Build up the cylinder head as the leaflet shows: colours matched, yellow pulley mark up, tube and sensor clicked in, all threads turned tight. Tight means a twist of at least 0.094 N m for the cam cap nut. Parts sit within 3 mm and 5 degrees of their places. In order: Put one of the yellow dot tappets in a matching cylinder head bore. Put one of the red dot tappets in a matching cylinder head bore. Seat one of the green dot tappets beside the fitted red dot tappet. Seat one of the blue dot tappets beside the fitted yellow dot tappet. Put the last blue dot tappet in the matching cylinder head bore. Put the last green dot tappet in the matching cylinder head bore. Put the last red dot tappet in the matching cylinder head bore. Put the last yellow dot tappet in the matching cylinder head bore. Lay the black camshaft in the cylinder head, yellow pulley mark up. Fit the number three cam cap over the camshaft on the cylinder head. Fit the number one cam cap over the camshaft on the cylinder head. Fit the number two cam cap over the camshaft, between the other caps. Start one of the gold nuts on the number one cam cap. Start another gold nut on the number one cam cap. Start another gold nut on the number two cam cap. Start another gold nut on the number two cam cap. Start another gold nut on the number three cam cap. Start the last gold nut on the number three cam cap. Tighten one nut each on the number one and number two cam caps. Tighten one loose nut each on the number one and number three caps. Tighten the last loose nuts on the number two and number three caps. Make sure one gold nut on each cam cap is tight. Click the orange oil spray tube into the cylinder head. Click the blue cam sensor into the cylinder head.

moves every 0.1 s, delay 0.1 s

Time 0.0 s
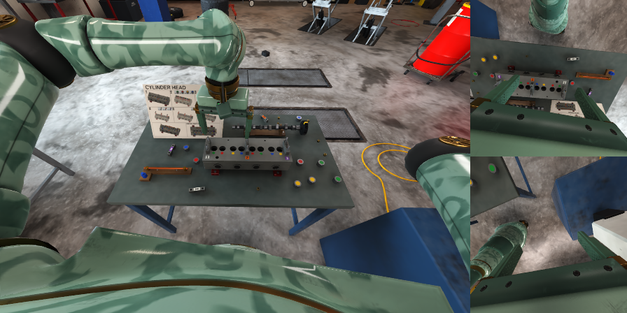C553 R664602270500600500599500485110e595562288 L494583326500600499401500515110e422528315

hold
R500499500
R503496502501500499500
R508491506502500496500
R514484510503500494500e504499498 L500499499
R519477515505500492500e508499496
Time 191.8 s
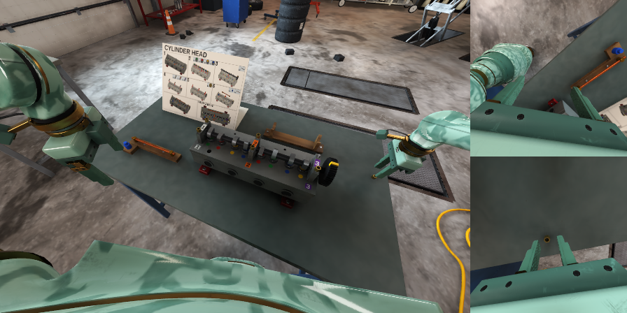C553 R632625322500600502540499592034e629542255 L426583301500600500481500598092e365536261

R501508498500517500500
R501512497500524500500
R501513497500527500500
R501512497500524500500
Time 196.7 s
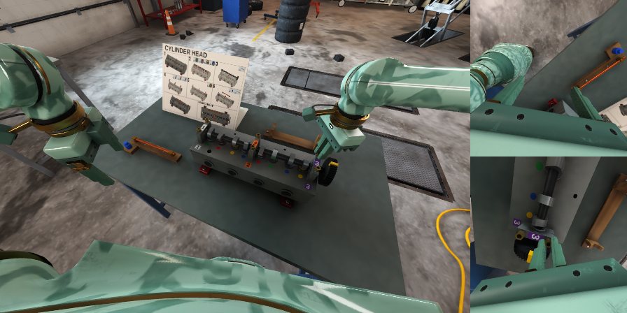C553 R563595319500600501488499599012e617526272 L426584301500600500481500598092e366536261

R501503500500524500500e498491501
R501503500500545499500
R501503500500555499500
R501503500500557500500
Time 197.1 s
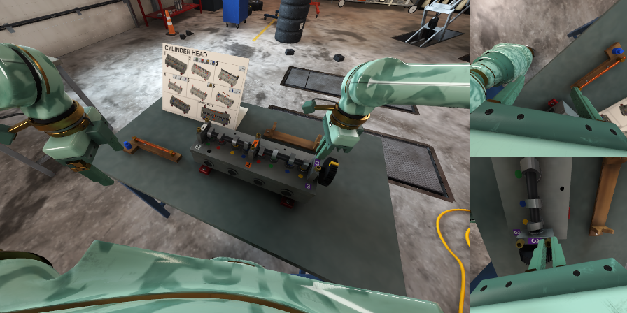C553 R563595319500600502529498596012e616522272 L426583301500600500481500598092e366536261

R501503500500559500500
R501503500500558500500
R501503500500559500500
R501503500500558500500e496493501
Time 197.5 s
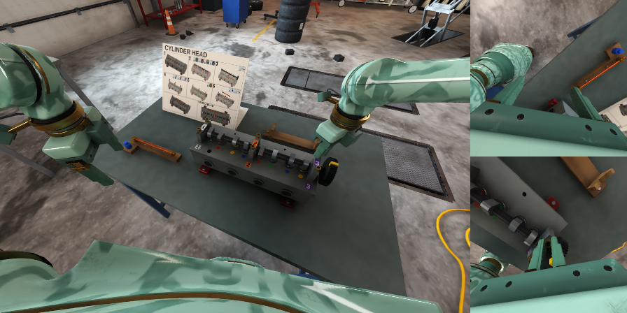C553 R563595319500600502590499543012e614516272 L426583301500600500481500598092e366536261

R501503500500558500500
R501503500500555500500e499500501
R501503500500536500500
hold
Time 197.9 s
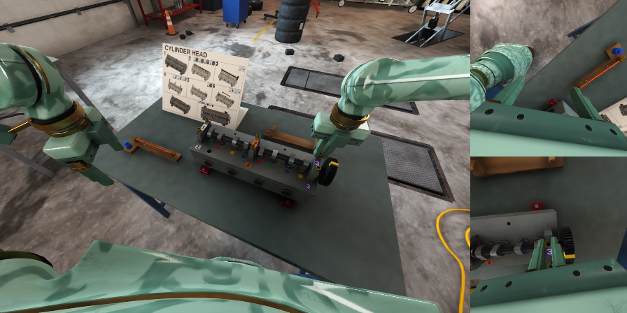C553 R563595319500600502594500467012e612513272 L426584301500600500481500598092e366536261

hold
hold
R501499500
R501497500
hold
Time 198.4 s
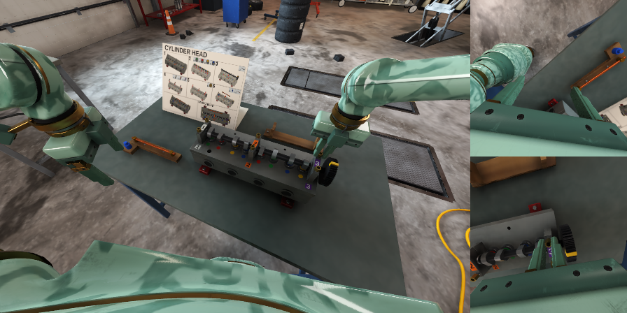C553 R563595318500600502592500462012e612513272 L426584301500600500481500598092e366536261

R501496500
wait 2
R501496500500500500514 L506501505500494500460
R501495500 L514502512500487500460
R501490500e500499499 L524503523500477500460e516482535
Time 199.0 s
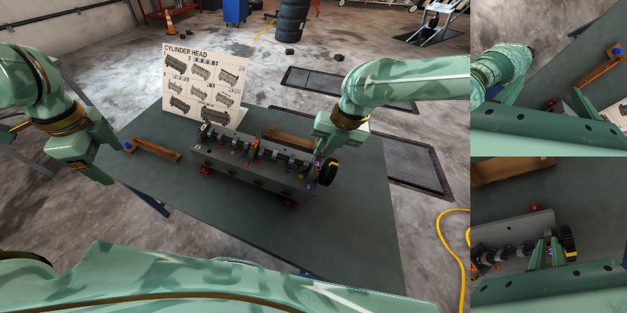C553 R563595318500600501592500462013e612513272 L426583301500600500480500598092e366535262

R500485501500498500500e500494497 L533504533500468500468
R495484502500487500500 L538504538501462500500
R490488503500474500500 L540505538501461499500
R485493505500461500500 L541505539501460499500
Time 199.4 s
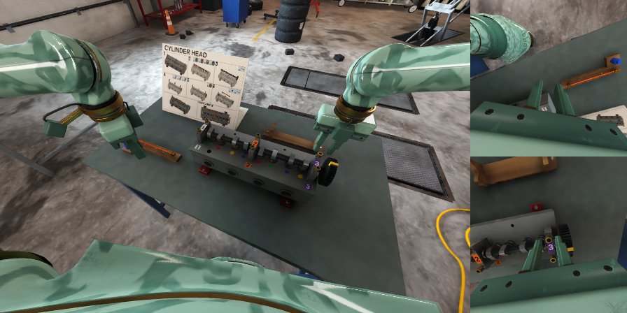C553 R563589319500600502595500469026e612512271 L439586314499600499440500580024e375527280

R482497507500453500500 L541505541501460499500
R481500508500449500500 L541505540501460499500
R481501508500448500497 L540505539501461499500
R481501507500448500500 L538504536501463499500
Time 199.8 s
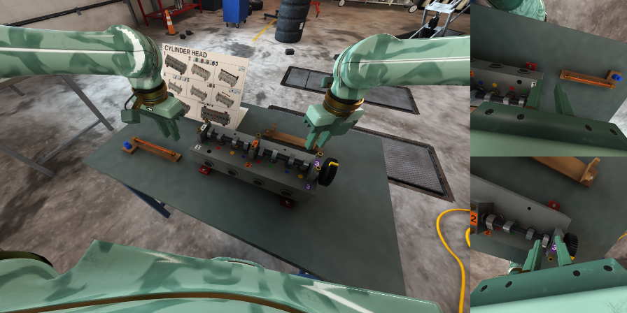C553 R556588322500600502595499530026e609516276 L456588330499600499406500535024e392521297

R481500507500448500500 L533505532501467499500
R481500508500448500500 L521508521501478499500
R481500508500449500500 L510510510501490499500
R480500507500449500500 L503507503
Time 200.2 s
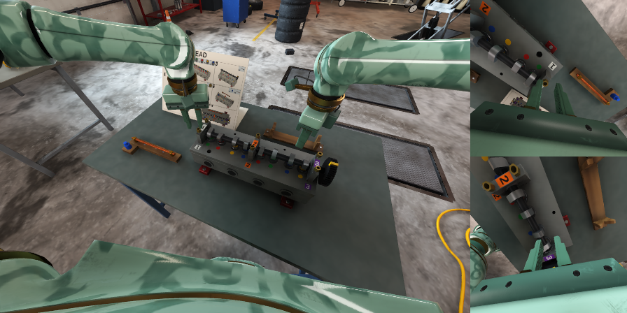C553 R548588325500600501549499587023e604522281 L469591343500600499400500491024e408519306

R480500507500449500500
R481500507501448501500
R481500507501448501500 L500500499500500500500
R481500507500449500500
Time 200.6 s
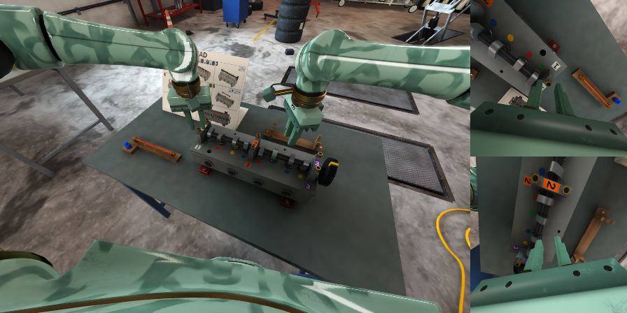C553 R540588328500600501477499597023e599529287 L470593344500600500401500488024e409520307

R481500507500449500500
R482500507500449500500
R482500507501448500500
R481500508501449500500
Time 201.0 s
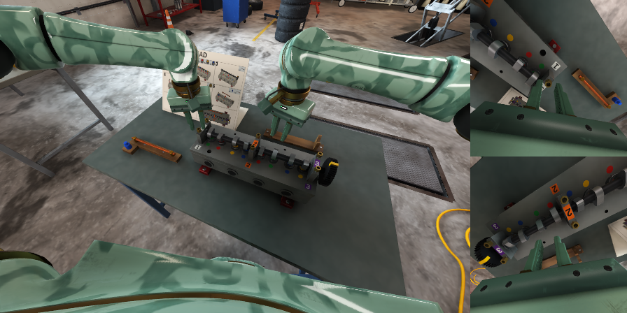C553 R533588331500600501423499564023e592536291 L470593344500600500401500488024e409520307

R481501508500449500500
R481501507500450500500
R482500506501452500500
R486501505501457500500
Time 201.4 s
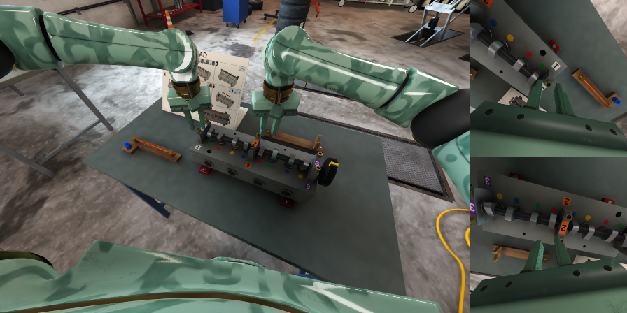C553 R525589335501600501401501486023e583543294 L470593344500600500401500488024e409520307

R490502504500466500500
R493506503500479501500
R495508502500491500500
R498506500
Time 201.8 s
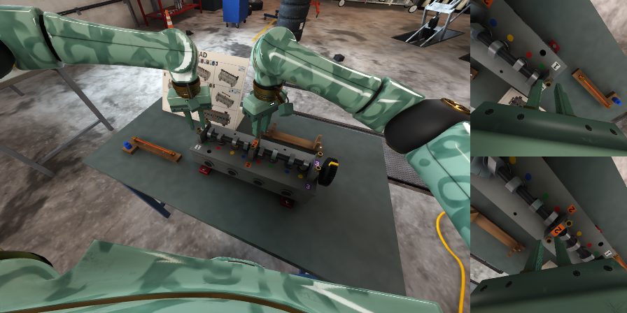C553 R520590337500600501420501441023e577548295 L470593344500600500401500488024e409520307

hold
hold
hold
R500500500
hold
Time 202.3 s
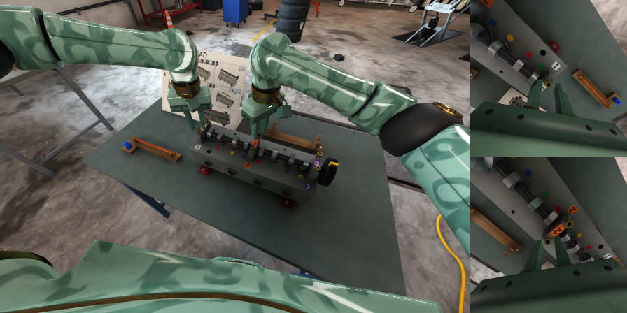C553 R519592337501600501420501439023e577549295 L470593344500600500401500488024e409520307

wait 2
R500502500 L500502500
R501505501 L500505500
R501507501500500501500 L501506499
R500506501 L501505499
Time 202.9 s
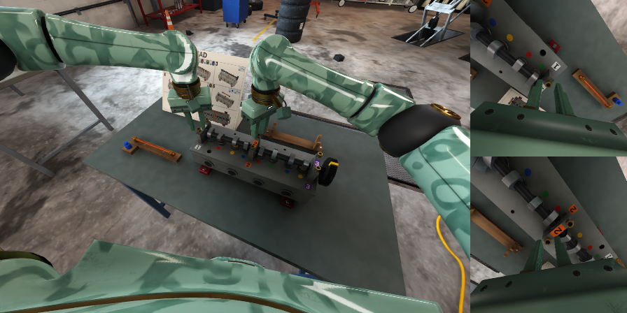C553 R519593338501600501420501440023e577550295 L470594344500600500401500488024e409521307

R500504500 L500503499
R500501500501500500477 L500501499500500500476
hold
hold
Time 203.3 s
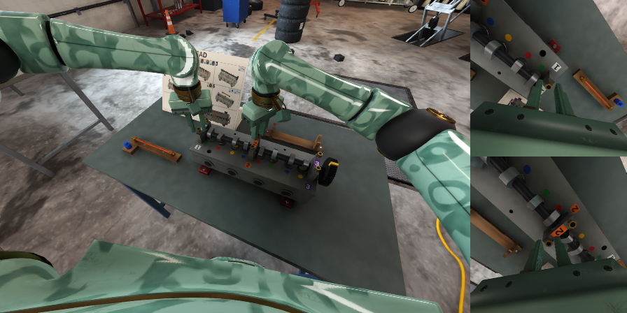C553 R520595338500600502420501439022e577552295 L470595344500600500401500488020e409522307

hold
R500499499500504500500 L500500499500504500500
R500499499500524500500 L500500499500523500500
R500499499500545500500 L500500499500545500500
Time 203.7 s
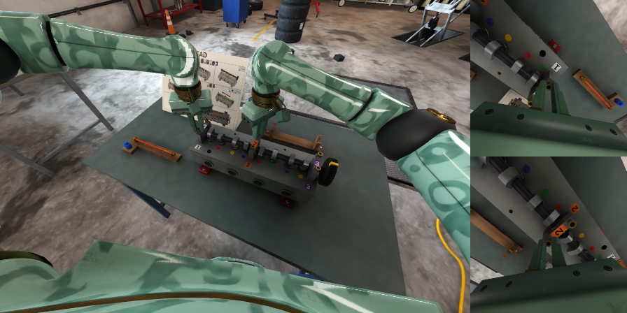C553 R519595338500600502419501441012e577551295 L470595344500600500400500490012e409522307

R500499499500557500500 L500500499500557500500
R500499499500558500500 L500500499500559501500
R500499499500559500500 L500500499500559501500
R500499499500560500500 L500500499500559500500
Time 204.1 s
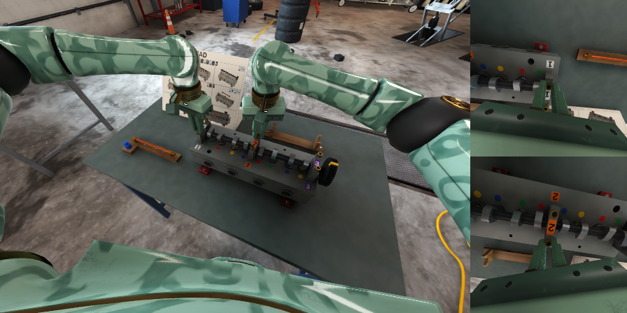C553 R519595338500600502400500499012e578545295 L470595343500600500413500550012e408528308

R500499499500559500500 L500500499500559500500e499511501
R500499499500559500500 L500500500500559500500
R500499500500559501500 L500500500500560500500
R499499500500560501500 L499500500500560500500
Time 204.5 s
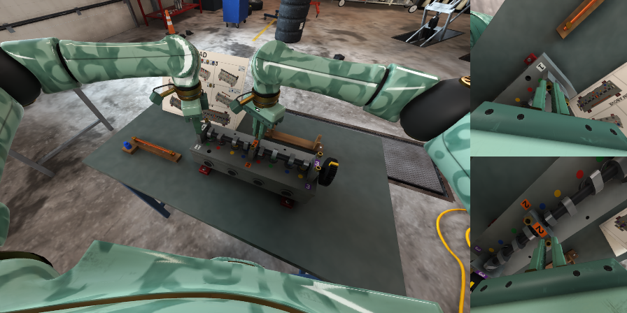C553 R520594338500600502442499581012e578538296 L470595343500600500491500600012e407533308

R499500500500560500500 L499500500500560500500
R499500500500559500500 L499500500500558500500
R499499501500559501500 L500500500500559500500
R500499501500559501500e495480499 L500500500500559500500
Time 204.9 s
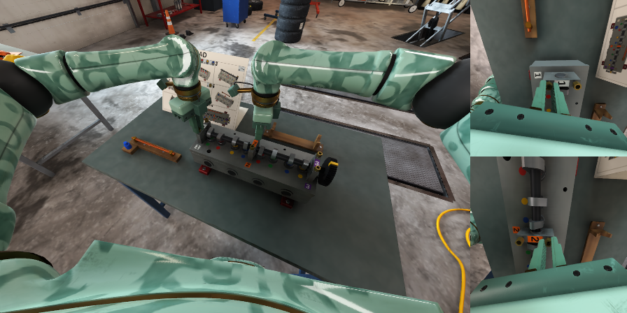C553 R519595338500600502513498599012e577531296 L470595344500600500561500579012e406539308

R500499501500559500500 L500500500500559500500
R500499501500559500500 L500500500500559500500
R500499502501560500500 L500500500500559500500
R500499502501559500500 L500500500500559500500
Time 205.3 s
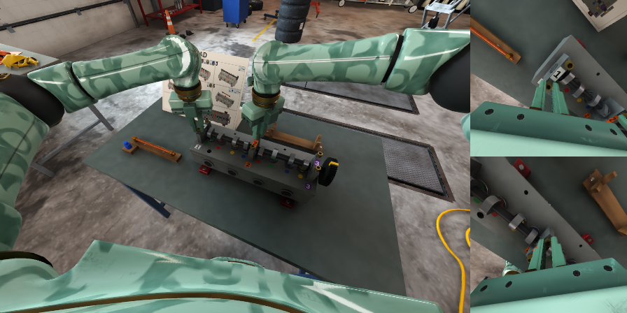C553 R519595338500600501588500547012e575524295 L470595343500600499600500495012e407545308

R500499502501559500500 L500500500500559500500
R501499502501560500500 L500500500500560500500
R501499502501560500500e494489498 L500500500500560500500
R501499502501555500500e499496499 L500500500500556500500
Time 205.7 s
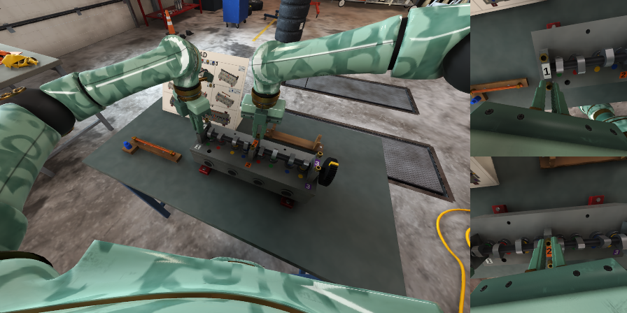C553 R519595338500600501593501464012e572517294 L470595343500600500562500422012e408551308

R502499502501535500500 L500500500500535500500
L500500500500513500500
hold
R502499502501500500500
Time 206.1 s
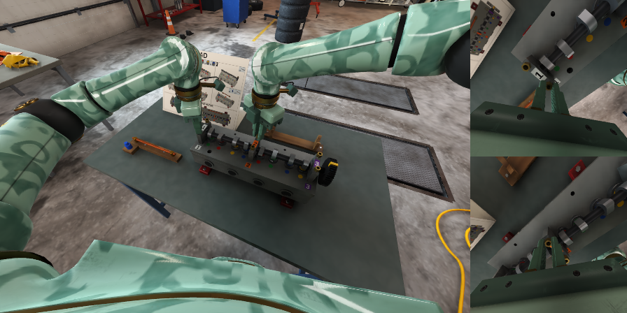C553 R519595338500600501562501422012e571516294 L470596344500600500514500401012e409555307

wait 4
L501500500
hold
hold
hold
R502499502500499499512 L501500500500500500512
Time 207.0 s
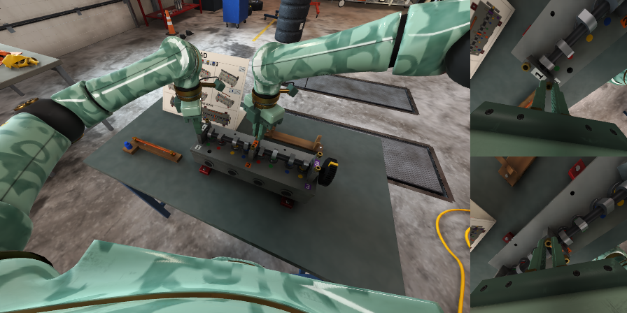C553 R519595338499600502562502421012e572516294 L470596344500600500514500401012e409555308

hold
hold
hold
R499500499501496500500 L499500499500496500500
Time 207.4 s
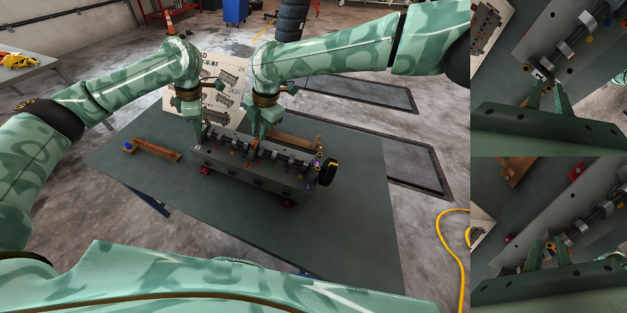C553 R520595338500600501562501422024e571516294 L470596344500600499514499401024e409555307

R500500499500476500500 L500500500500476500500
R500500499500454500500 L500499500500454500500
R501500499500442500500 L500499500500442500500
R500500499500439500500 L500499499500440500500
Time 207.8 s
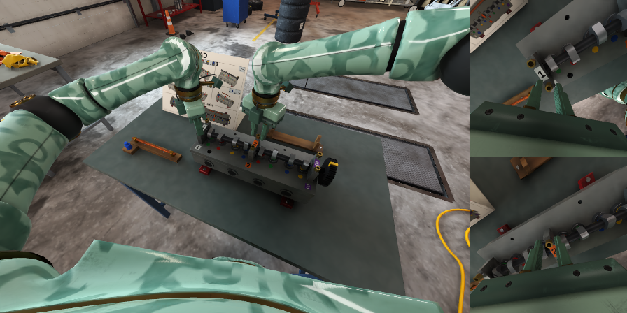C553 R519595338500600502584501446024e573519294 L470596344500600499545499411024e408553308

R499499499500439500500 L500499499500440500500
R500499500500439500500 L500499500500439500500
R500500500500440500500 L500499500500439500500
R500500499500440499500 L500499499500440500500
